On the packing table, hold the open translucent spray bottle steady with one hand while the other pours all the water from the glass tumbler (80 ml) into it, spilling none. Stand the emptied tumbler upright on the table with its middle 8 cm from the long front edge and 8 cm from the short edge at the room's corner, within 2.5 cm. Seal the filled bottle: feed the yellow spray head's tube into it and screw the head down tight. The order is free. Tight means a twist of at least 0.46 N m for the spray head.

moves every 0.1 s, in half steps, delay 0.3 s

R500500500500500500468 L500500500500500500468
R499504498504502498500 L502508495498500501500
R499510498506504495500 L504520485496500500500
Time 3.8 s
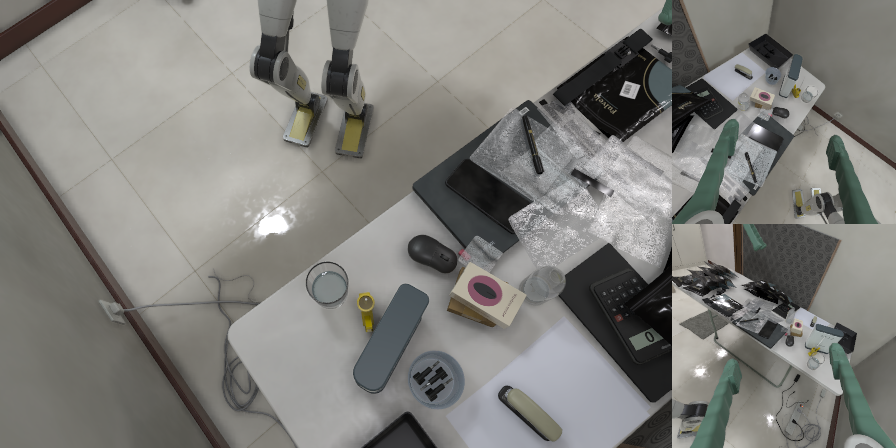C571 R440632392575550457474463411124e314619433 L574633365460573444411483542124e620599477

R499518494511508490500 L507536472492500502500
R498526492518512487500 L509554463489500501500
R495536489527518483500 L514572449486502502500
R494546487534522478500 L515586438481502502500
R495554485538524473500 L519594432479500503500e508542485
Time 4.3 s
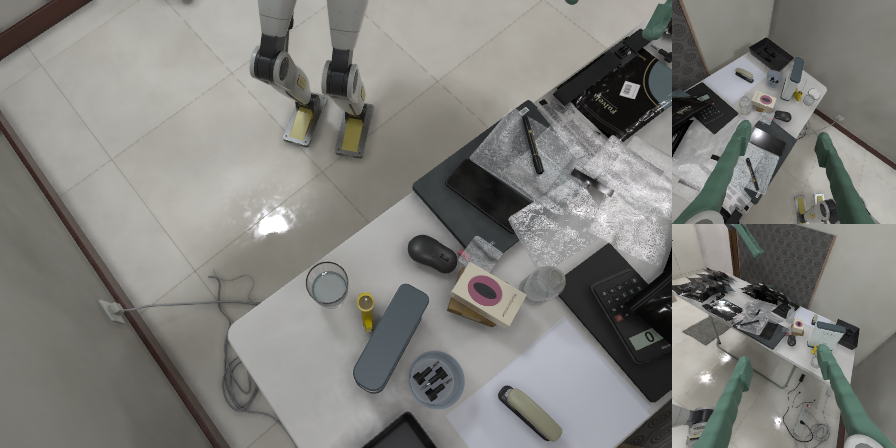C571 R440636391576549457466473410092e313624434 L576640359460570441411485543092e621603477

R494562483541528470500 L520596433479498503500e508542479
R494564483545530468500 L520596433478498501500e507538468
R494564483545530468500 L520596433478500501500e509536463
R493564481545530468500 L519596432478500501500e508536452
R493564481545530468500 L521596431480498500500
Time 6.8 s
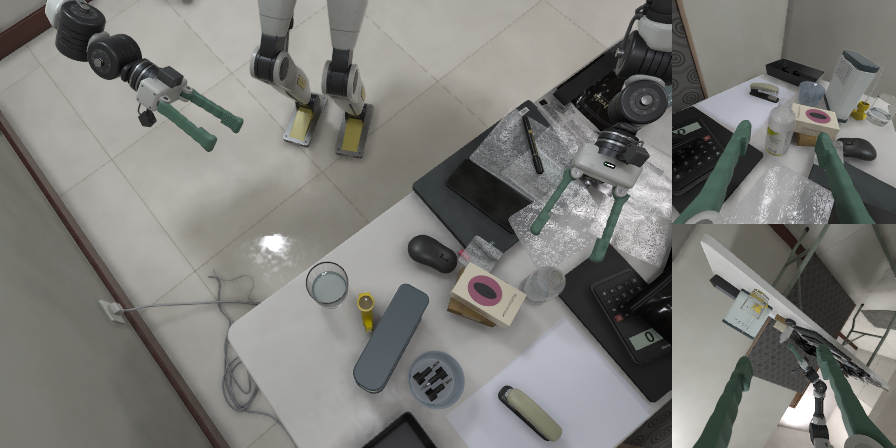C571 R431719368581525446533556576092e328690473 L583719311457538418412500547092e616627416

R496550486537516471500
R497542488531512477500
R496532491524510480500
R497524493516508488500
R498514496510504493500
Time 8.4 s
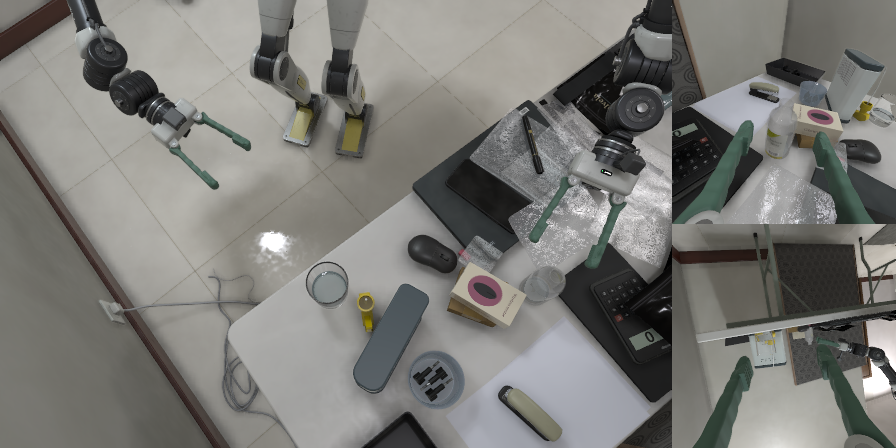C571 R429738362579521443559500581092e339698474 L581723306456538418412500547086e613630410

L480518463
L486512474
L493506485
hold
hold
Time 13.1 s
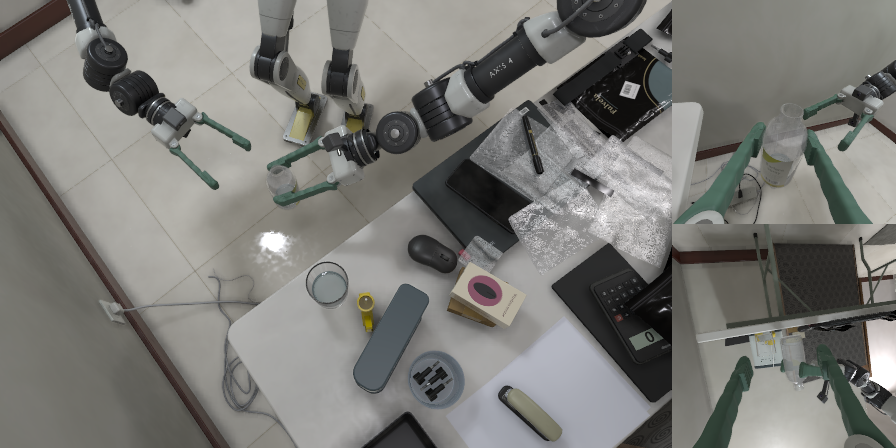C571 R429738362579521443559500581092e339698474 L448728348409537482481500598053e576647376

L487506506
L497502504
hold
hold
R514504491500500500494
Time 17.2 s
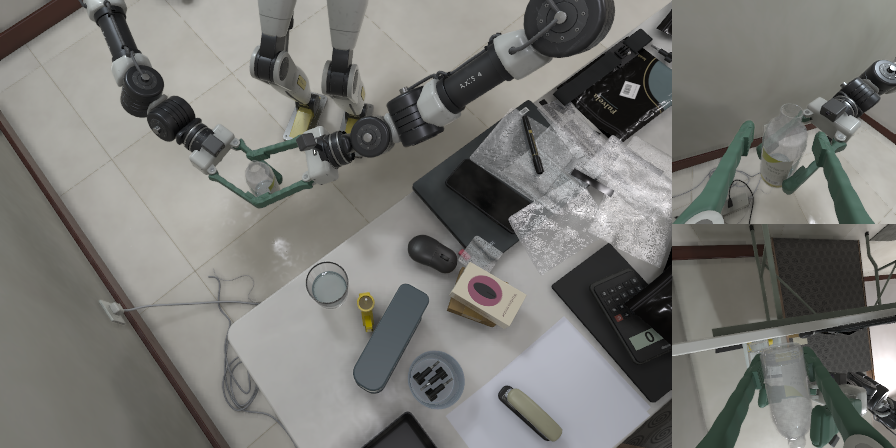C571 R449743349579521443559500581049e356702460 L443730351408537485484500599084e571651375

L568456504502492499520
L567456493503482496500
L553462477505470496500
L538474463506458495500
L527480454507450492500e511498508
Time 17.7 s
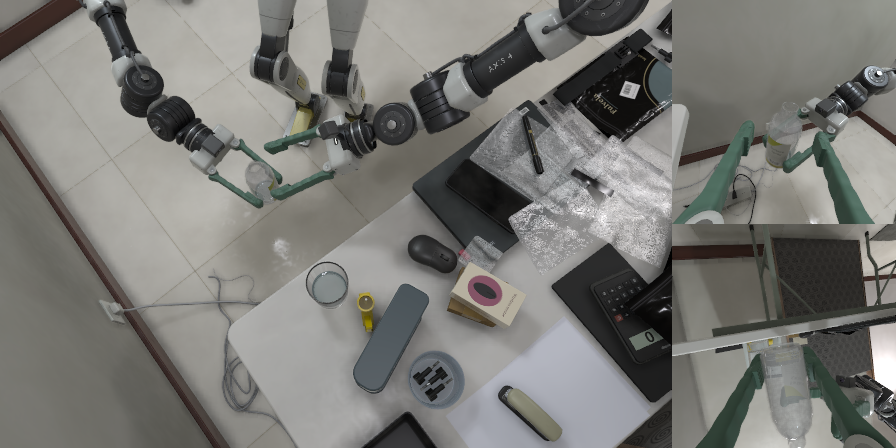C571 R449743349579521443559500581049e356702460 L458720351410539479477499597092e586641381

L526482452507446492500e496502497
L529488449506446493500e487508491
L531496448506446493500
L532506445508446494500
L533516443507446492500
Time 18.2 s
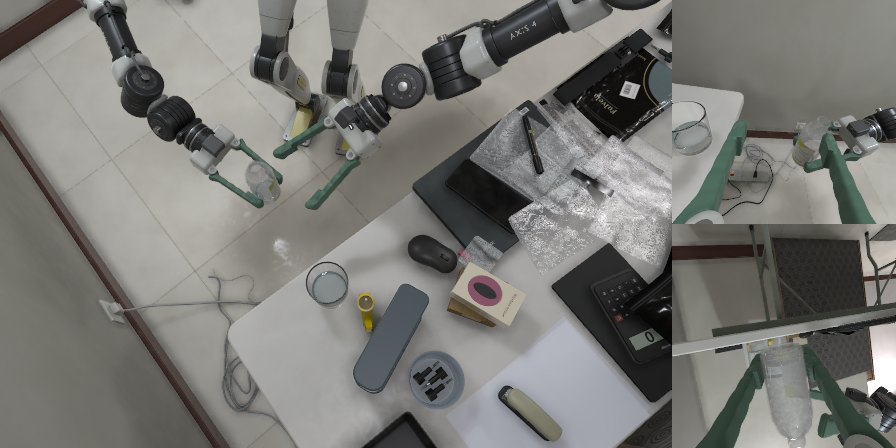C571 R449743349579521443559500581049e356702460 L466714340428546448440496580104e589641383

L533524443507448492500
L536534444507450492500
L533534447506456493500
L526532457504464494500
L521524468503472496500
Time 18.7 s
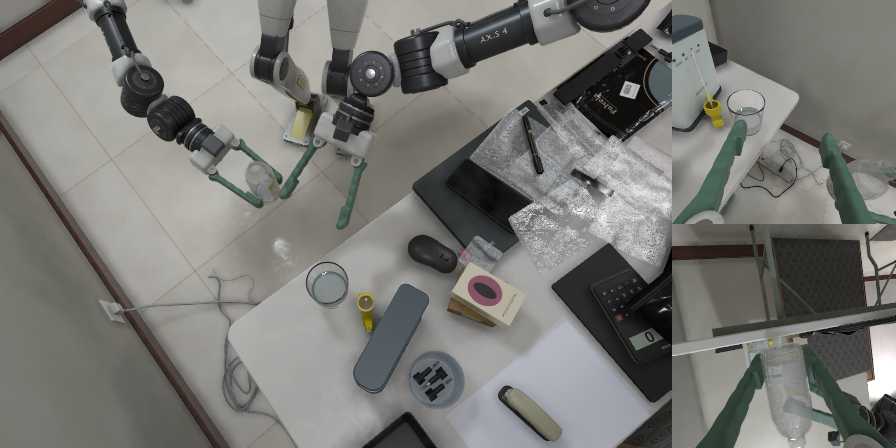C571 R449743349579521443559500581049e356702460 L475718325464554424409497541104e578647377

L515516480503480496500
L508510489501490497500
hold
hold
hold
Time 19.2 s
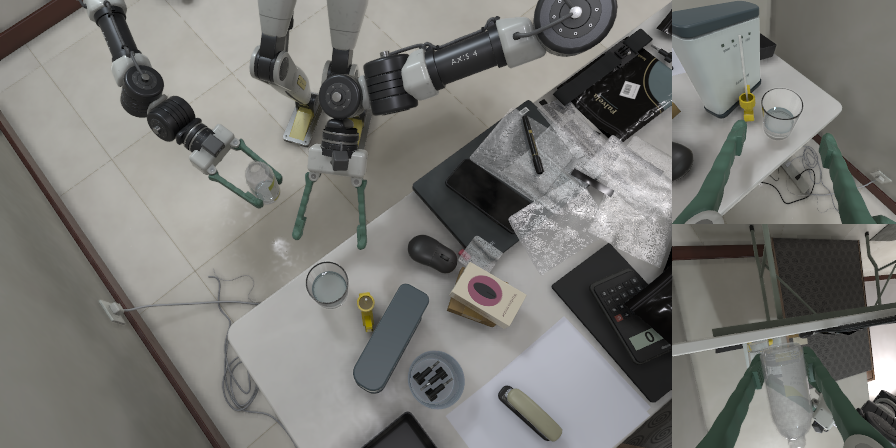C571 R449743349579521443559500581049e356702460 L481725316489557419401500514104e572656377

L497506493500494500490
L492514484500488500500
L487522473500482500500
L485528463500478500500
L489534459502476499500
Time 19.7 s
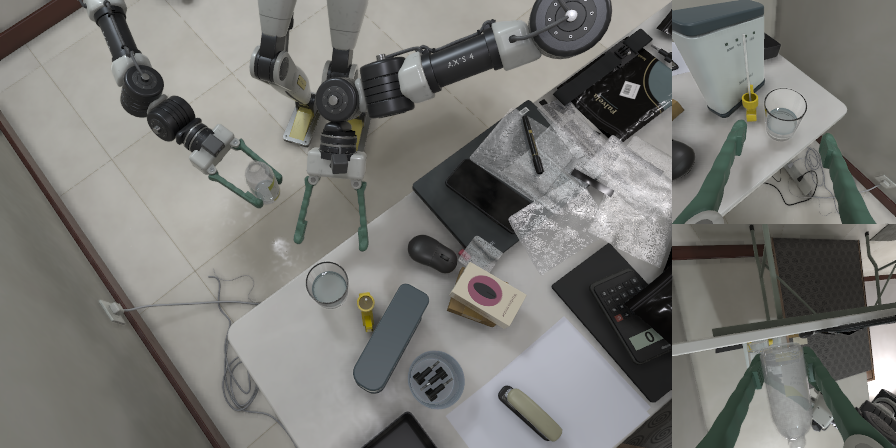C571 R449743349579521443559500581049e356702460 L481726314491557419401500511103e569658377

L497536455500478500500
L503536454500480500500
L507530455500484500500
L506526466500488500500
L504516476498492501500
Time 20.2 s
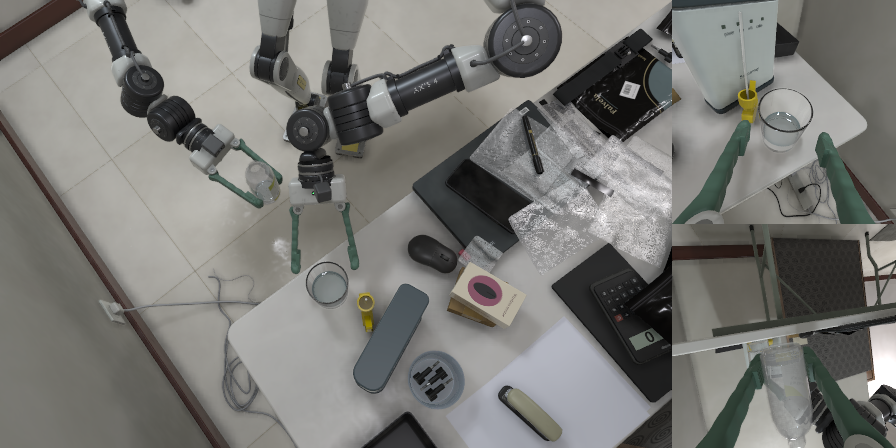C571 R449743349579521443559500581049e356702460 L479736302510558419401500489094e554669377

L503508488
hold
hold
L500498500500500500476
hold
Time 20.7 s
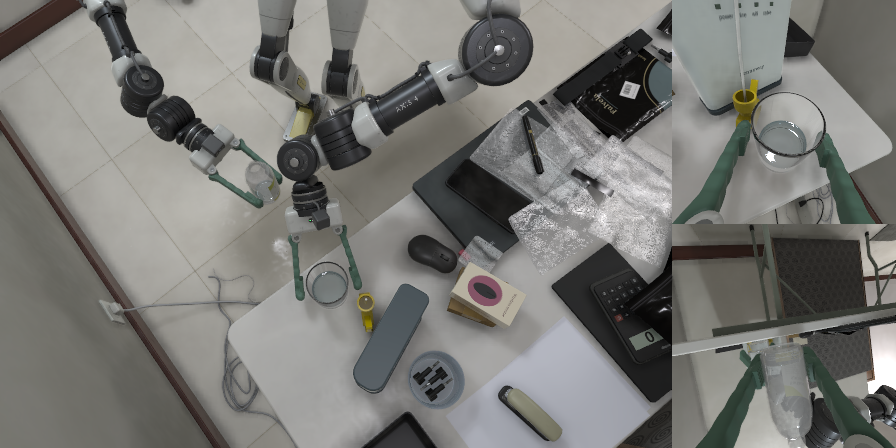C571 R449743349579521443559500581049e356702460 L480740296515558420402500482094e549671377

hold
hold
hold
hold
hold
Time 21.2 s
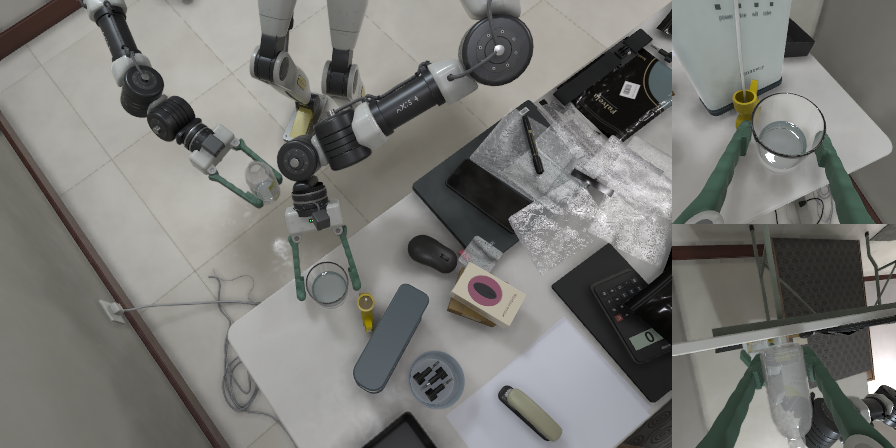C571 R449743349579521443559500581049e356702460 L480740296515558420402500482078e549671377

hold
hold
hold
L500488500
L500474500
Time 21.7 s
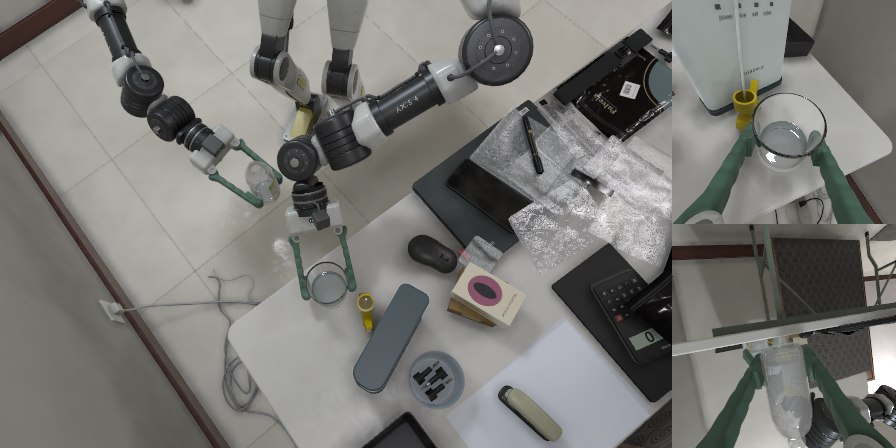C571 R449743349579521443559500581049e356702460 L480740296515558420402500482071e549671377

L498456505501502502500
L495446518501506502500
L491442537501512502500
L486446560502520504500
L478456576505528506500
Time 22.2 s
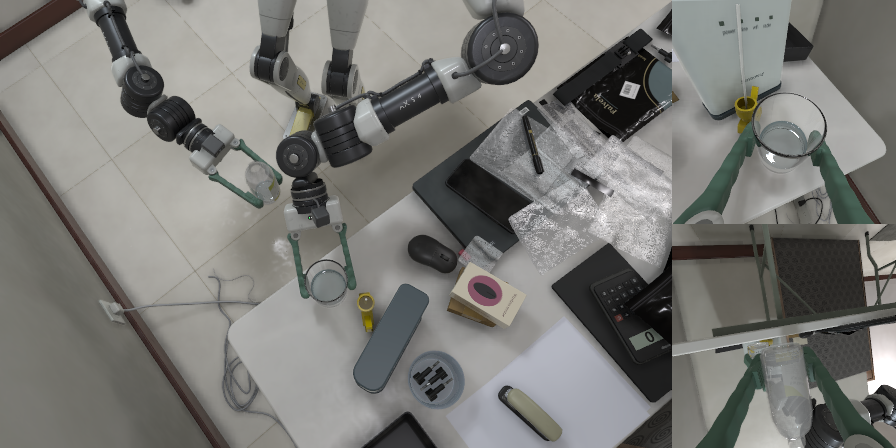C571 R449743349579521443559500581049e356702460 L479733297513558420401499484071e553671378

L475466584505532506500
L476480586503534507500
L476488582503536507500
L477492579506536508500
L477492579506536508500
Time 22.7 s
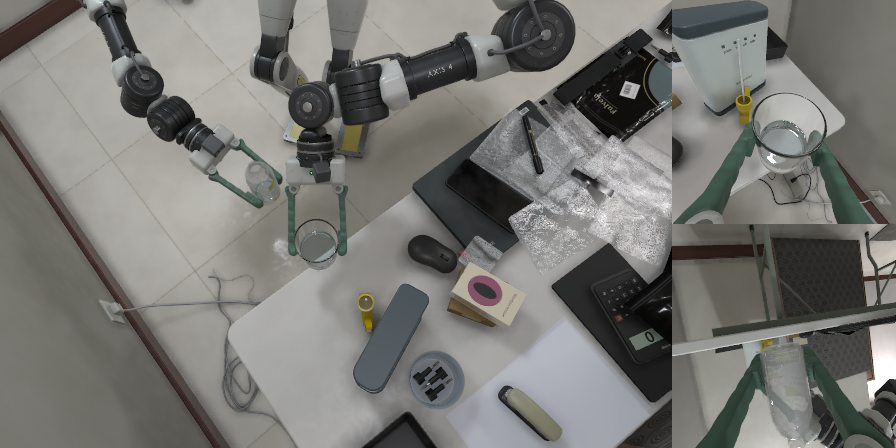C571 R449743349579521443559500581049e356702460 L474721318488561422401494510071e569669384

L478494581506536508500
L476492582506536508500
R500500496496500500500 L476494582505536506500
R501498493493500499500 L478494581505536506500
R502496490490500498500 L480492580506536508500
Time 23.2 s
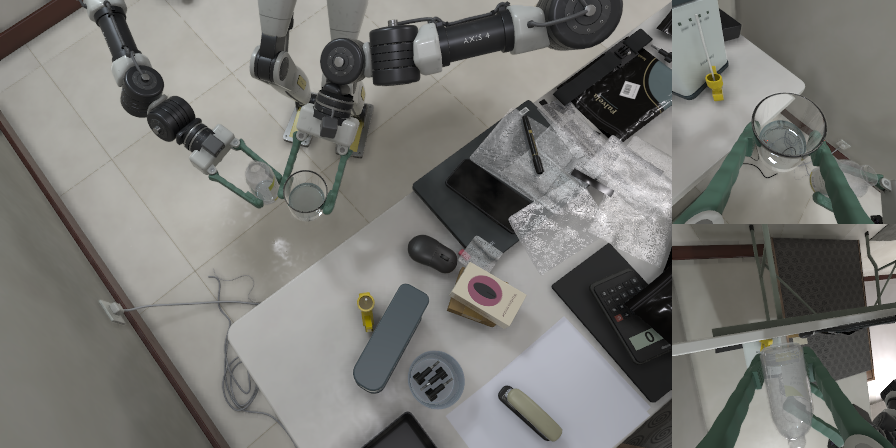C571 R449743349579521443559500581049e356702460 L468718340459563434410486542071e582663389

R502496490488500499500 L480492580506536508500
R501498488488500499500 L477492579506536508500
R501496488488500497500 L476492575506536508500
R501498488488500497500 L473494565506536508500
R501498488490500498500 L467494553506536508500
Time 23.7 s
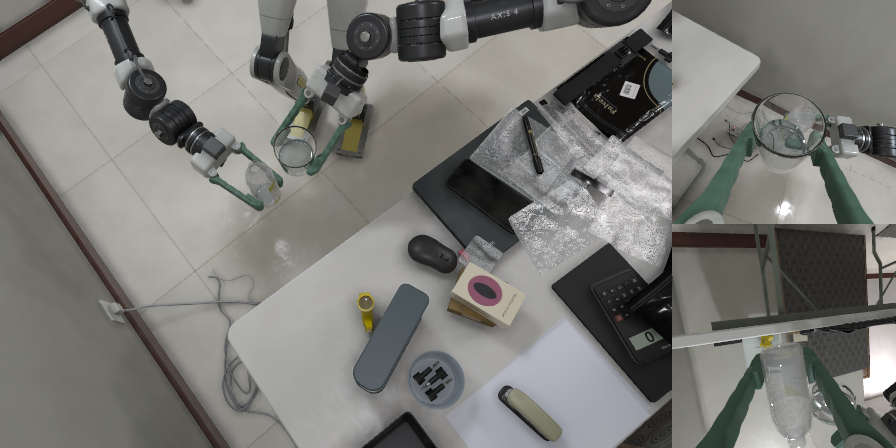C571 R449742347580514441558507581049e358702458 L462716363436562455431478569071e592658394

R501496488490502498500 L460496536505536506500
R502498490488502499500 L454496524505536506500e474492468
R503500492490500498500 L449498508508534507500e464494461
R501496493493500499500 L446498499509534509500e455500459
R500498496496500500500 L452498492515530508500
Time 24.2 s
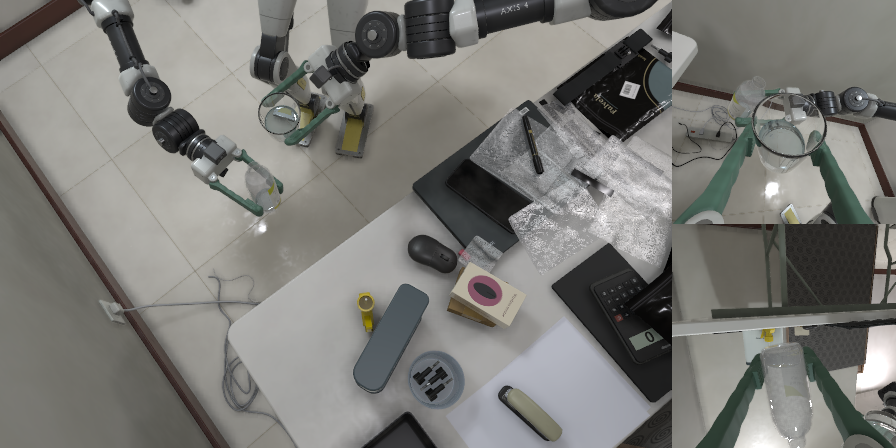C571 R450742344580507440559514580049e362702455 L454715375422559480456471585071e590656391

L461498487522524510500
L475496485528516509500
L491496485532508507500
L500496485532502507500
L502496486532500507500
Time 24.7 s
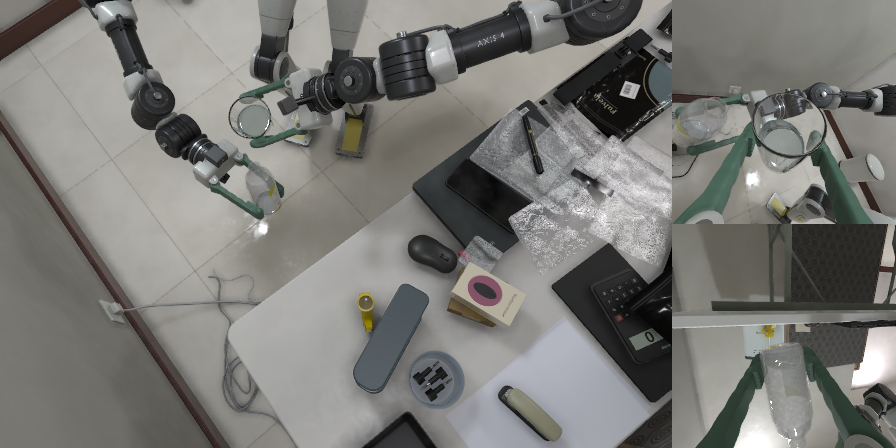C571 R450741343580503440559517579049e363702454 L441715374415552511484455588071e579657382

L501498488529500504500
L500498491521498503500
L502498495514498502500
L503498496510500502500
hold
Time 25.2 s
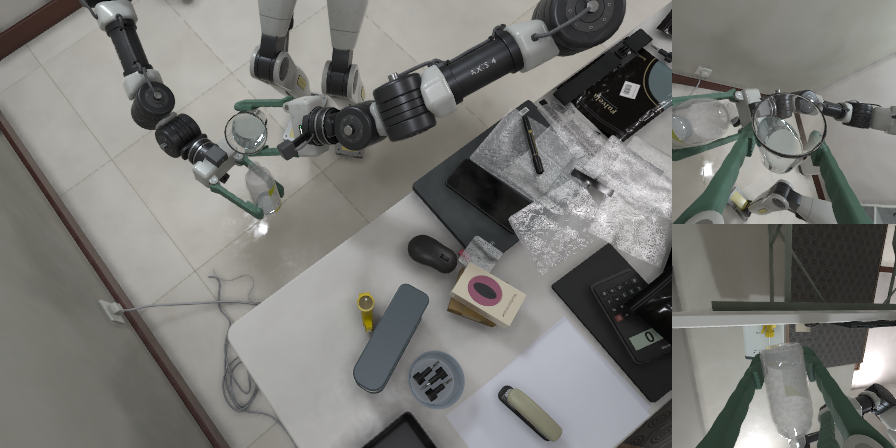C571 R450742343580504440559517579049e363702454 L441714370413542527489431571071e575659381

hold
L498500501500500500500
hold
hold
hold
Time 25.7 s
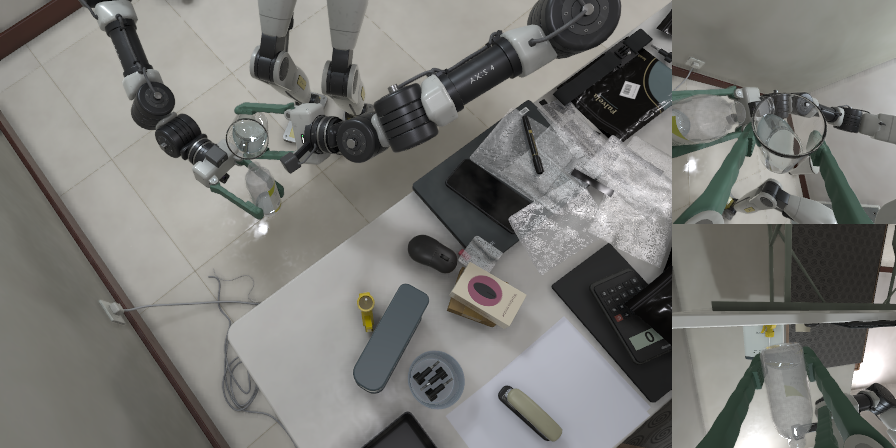C571 R450742343580504440559517579049e363702454 L441714369413539529489426567071e574659381

hold
hold
hold
hold
hold
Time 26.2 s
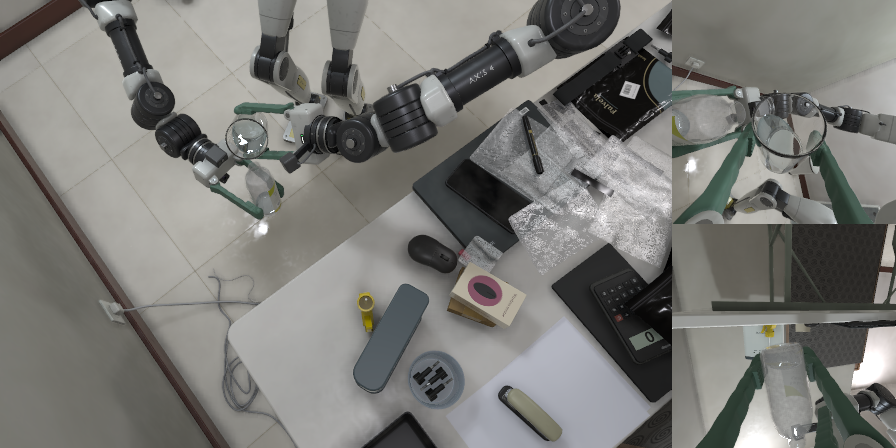C571 R450742343580504440559517579049e363702454 L441714369413539529489426567071e574659381

hold
hold
L502498495510500502500
L503496492520502504500
L502496495520502504500
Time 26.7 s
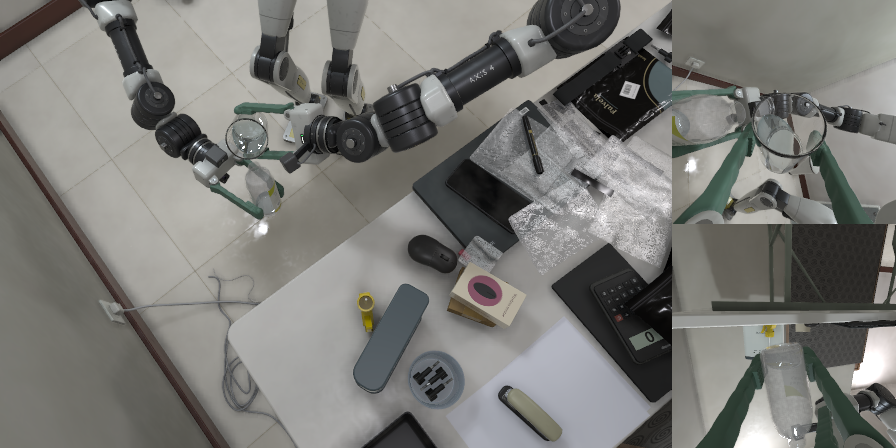C571 R450741343580504440559517579049e363702454 L441714369413539529489426567071e574659381

L501496497517500503500
L500494500516498501500
L500492500517500503500
L500492500517500503500
L500494500514500502500
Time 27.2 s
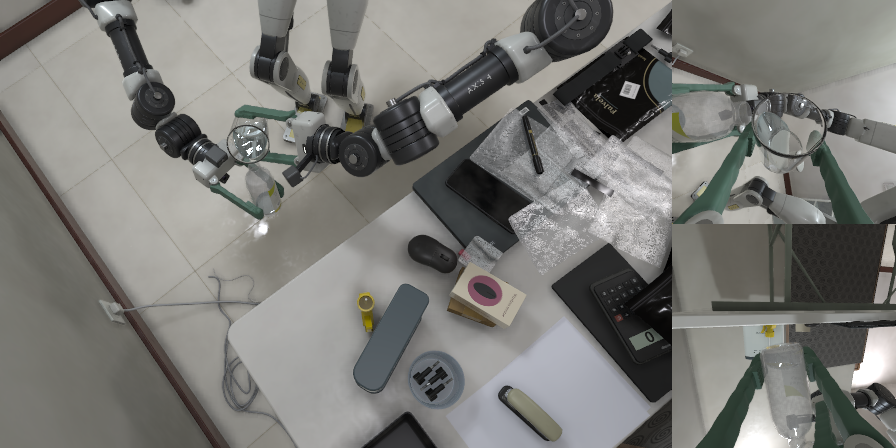C571 R450742343580504440559517579049e363702454 L442713368412532535492416554071e572661380

L500494500512500501500
L500494500510500502500
L499494498510500502500
L499496498507500501500
L500496500505500502500
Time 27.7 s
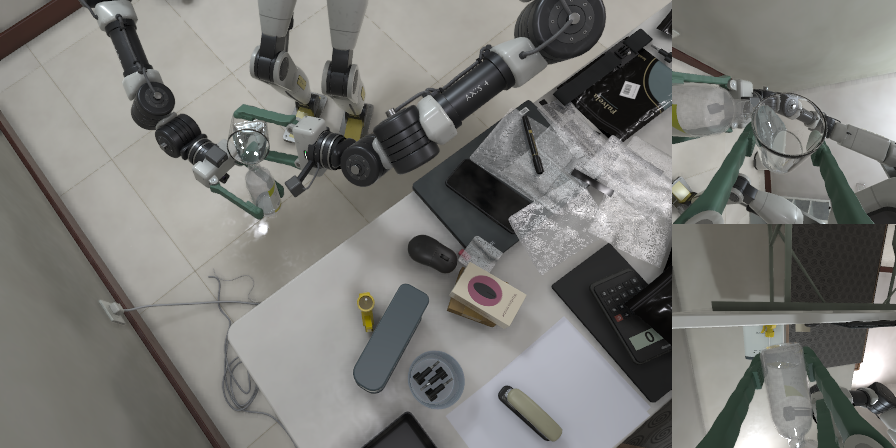C571 R450742343580504440559517579049e363702454 L442711368411525539493410542071e570663380

L501496502505500502500
L500496500505500502500
L500498500504500500500
L500498500504500500500
L500496500507500501500
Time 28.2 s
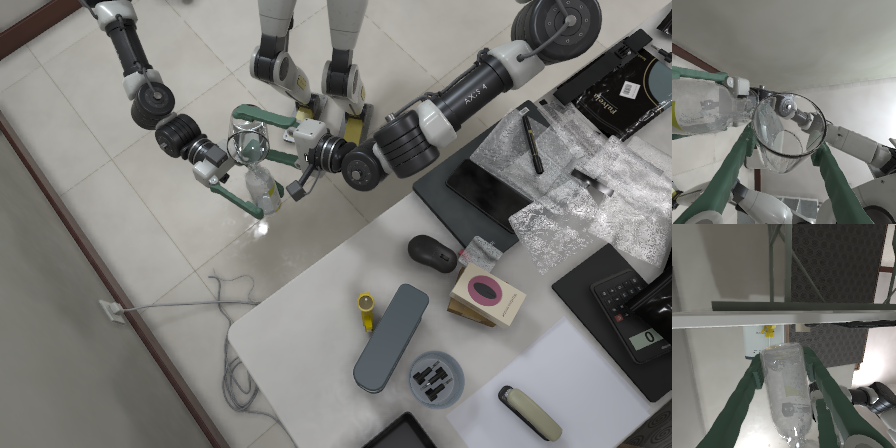C571 R450741343580504440559517579049e363702454 L442710368411521541495407536071e570664381

L500496500507500501500
L500496500505500502500
L499496498505500502500
L501496497507500501500
hold
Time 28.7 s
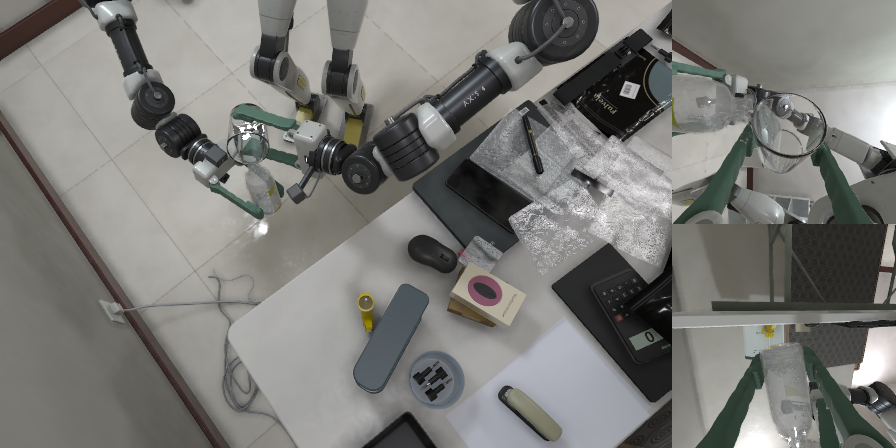C571 R450742343580504440559517579049e363702454 L442710368411518542495405531071e569665381

L500498500504500500500
L500496500507500501500
L500496500507500501500
L500496500507500501500
L501496497507500501500
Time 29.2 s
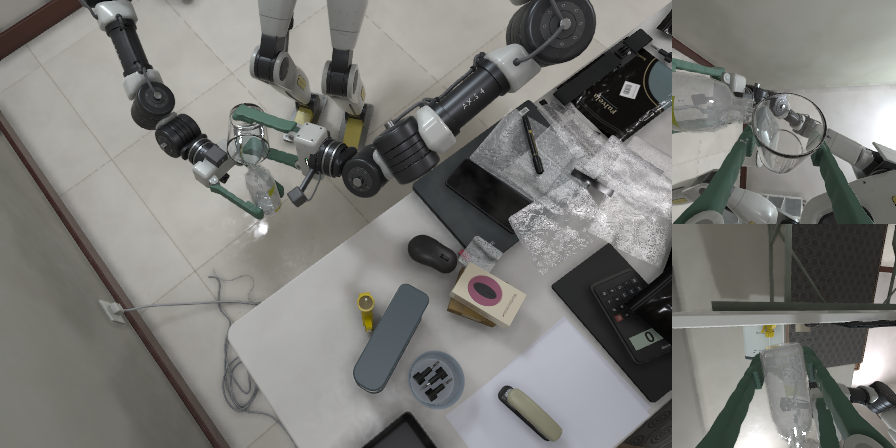C571 R450742343580504440559517579049e363702454 L442709367411515543496403525071e568666381

L501496497507500501500
L500496500508500503500
L500496500508500503500
L500496500507500501500
L499496498507500501500
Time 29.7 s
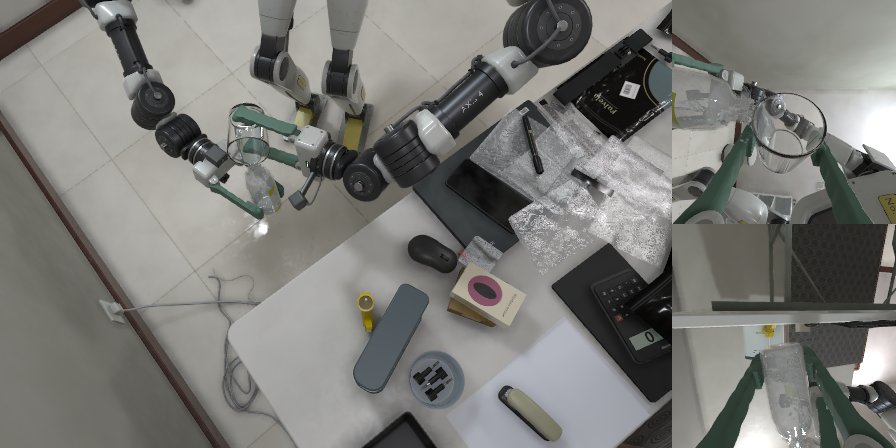C571 R450742343580504440559517579049e363702454 L442708367411511543497402519071e567667381

L499496498507500501500
L502496499507500501500
L502496499507500501500
L500496500507500501500
L499496498507500501500
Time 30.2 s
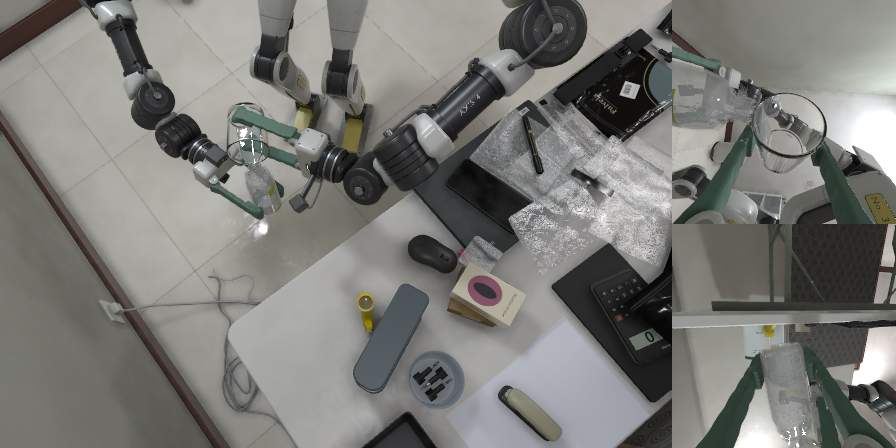C571 R450742343580504440559517579049e363702454 L442707367410506544498401511071e566668381

L499496498507500501500
L501496497507500501500
L501496497508500503500
L499494498510500502500
L499494498510500502500
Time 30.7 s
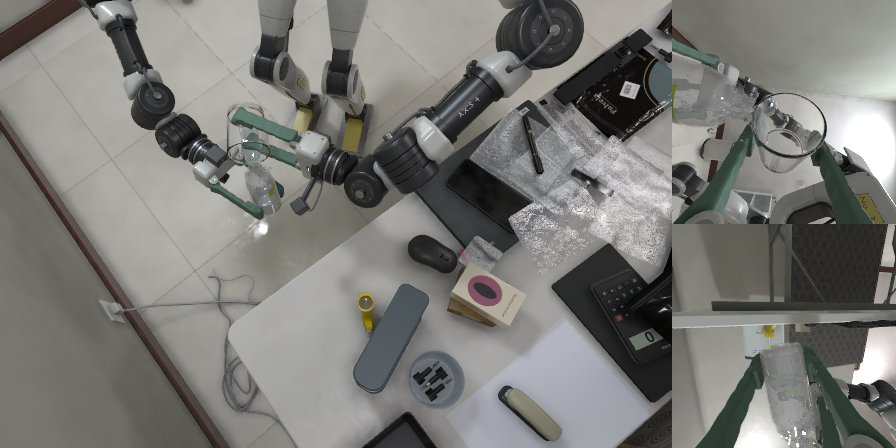C571 R450742343580504440559517579049e363702454 L442706366410503544499400505071e565669382

L501494497510500502500
L501496497512500501500
L500494496514500502500
L502492495517500503500
L501490493517500503500
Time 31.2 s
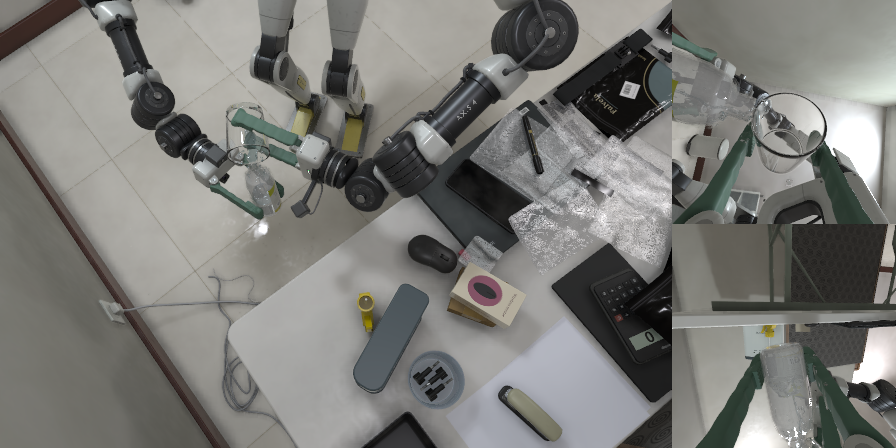C571 R450742343580504440559517579049e363702454 L442705366410497545501400496071e564671382

L502492495517500503500
L502494495515500504500
hold
L499498498503500501500
hold
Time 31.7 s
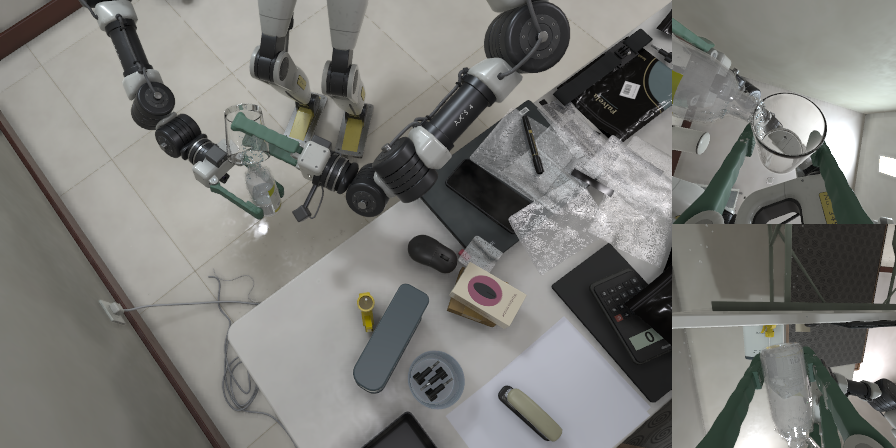C571 R450742343580504440559517579049e363702454 L442703364411488543503402480071e562674384

hold
hold
hold
hold
hold
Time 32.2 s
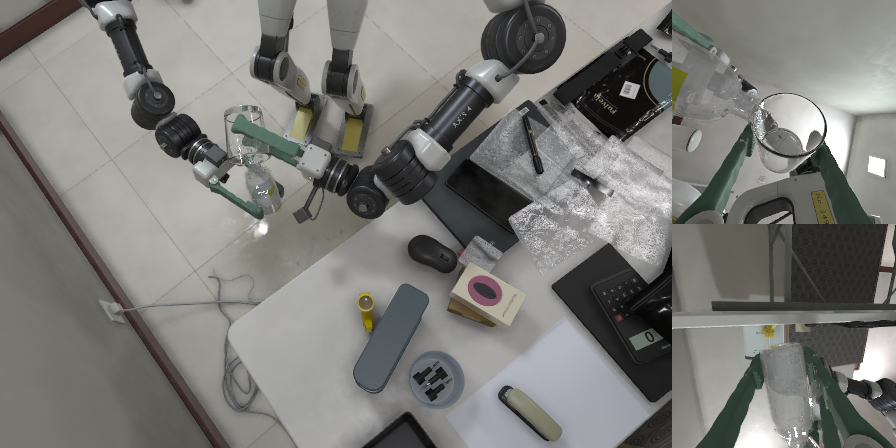C571 R450742343580504440559517579049e363702454 L442702363411486543504403478071e561675384

hold
hold
hold
hold
hold
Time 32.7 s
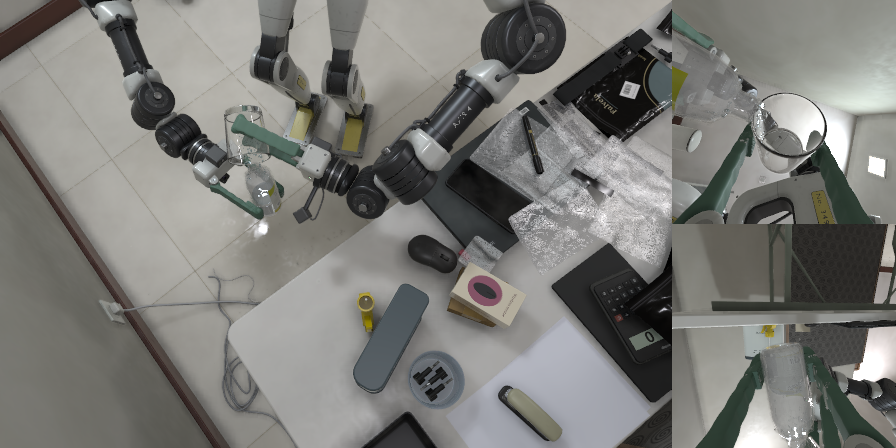C571 R450742343580504440559517579049e363702454 L442703363411486543504403478071e561675384

hold
hold
L499500503495500498500
L500500504489498496500
L501502506480498496500
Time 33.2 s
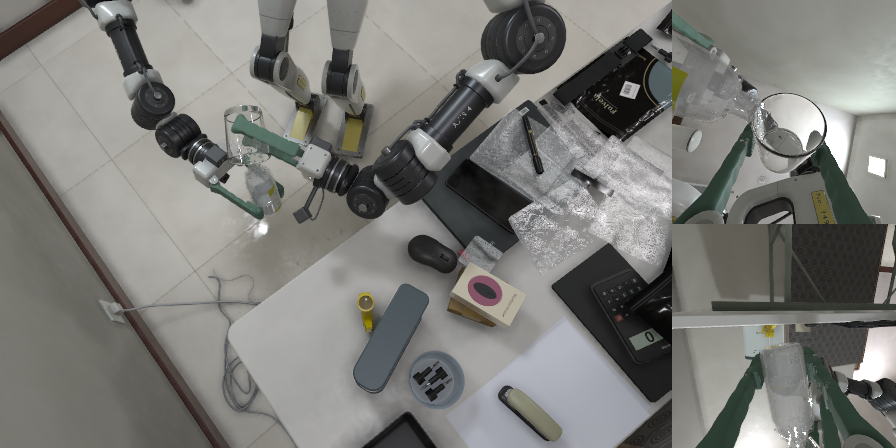C571 R450742343580504440559517579049e363702454 L442703363411486543504403478071e561675384

L499504507473500495500
L496504511464500495500
L498508514456500492500
L497506521452500492500
L497504528451500490500
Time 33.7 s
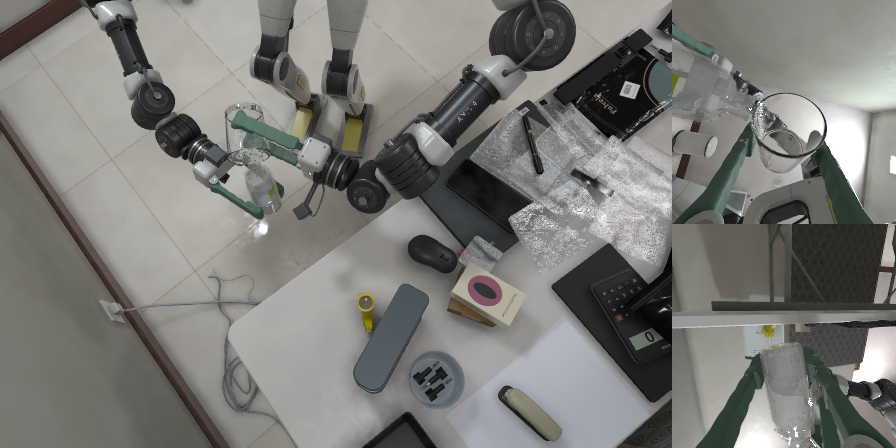C571 R450742343580504440559517579049e363702454 L442703365410497544501400495071e565670383

L502502523450498488500
L511502510452492487500e546460505
L529498482458482482500
L546498461467474476500
R502500504504500500500 L552496447468470475500
